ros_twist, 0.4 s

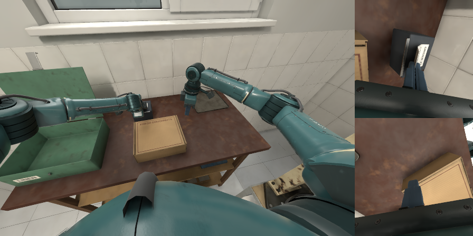R 531 -165 150, 0 11 -99, -94 33 4, 0. L 666 73 114, 71 0 -71, 71 0 71, 0. Base. Head -13 45. Camera 109 -18 556, 69 -16 -71, -22 -97 0

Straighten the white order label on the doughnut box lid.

right_twist: {linear: {x: 0.000, y: 0.000, z: 0.000}, angular: {x: 0.00, y: 0.00, z: 0.00}}
right_gripper: {position: 0.000}
left_twist: {linear: {x: 0.032, y: 0.000, z: 0.099}, angular: {x: 0.00, y: 0.00, z: 0.00}}
left_gripper: {position: 0.000}
cmd_vel: {linear: {x: 0.000, y: 0.000}, angular: {z: 0.000}}
head: {pan: 0.00, tilt: 0.00}
